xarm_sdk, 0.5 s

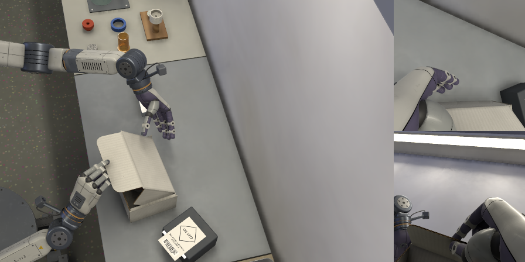R 519 -171 196, 78 62 -6, 7 1 100, 0, tips 15 41 124, 16 53 125, 7 45 63, -10 42 56, -22 41 51. L 688 -72 149, -20 -87 -44, -74 -16 65, 96, tips 15 12 123, 21 -106 124, 4 -106 125, -13 -107 122, -28 -104 103. Camera 488 -866 1503, 20 49 -85, 97 -25 8
right.set_servo_cartesian([518.6, -170.9, 196.1, 93.6, -2.1, 128.3])
right.set_gripper_position(0)
right.move_thumb(15.0, 40.7, 123.8)
right.move_index(16.4, 53.0, 125.2)
right.move_middle(6.8, 45.1, 62.9)
right.move_ring(-9.8, 42.4, 56.0)
right.move_little(-22.0, 41.4, 51.2)
left.set_servo_cartesian([688.1, -72.2, 149.3, 124.0, -38.0, -35.6])
left.set_gripper_position(850)
left.move_thumb(14.8, 12.2, 122.6)
left.move_index(21.0, -105.8, 123.9)
left.move_middle(4.0, -106.3, 125.2)
left.move_ring(-12.6, -106.9, 121.7)
left.move_little(-28.0, -103.7, 102.6)

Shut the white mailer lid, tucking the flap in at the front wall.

right.set_servo_cartesian([519.0, -171.0, 195.5, 93.6, -2.1, 128.3])
right.move_thumb(16.9, 56.9, 117.5)
right.move_index(20.4, 33.4, 116.3)
right.move_middle(6.8, 44.4, 62.8)
right.move_ring(-9.9, 41.9, 56.5)
right.move_little(-21.3, 40.6, 51.8)
left.set_servo_cartesian([686.9, -138.3, 125.8, 121.2, -37.6, -37.0])
left.move_thumb(14.9, 11.7, 123.0)
left.move_index(21.0, -106.2, 124.7)
left.move_middle(4.0, -106.5, 125.2)
left.move_ring(-12.4, -107.2, 121.6)
left.move_little(-28.0, -104.3, 102.6)
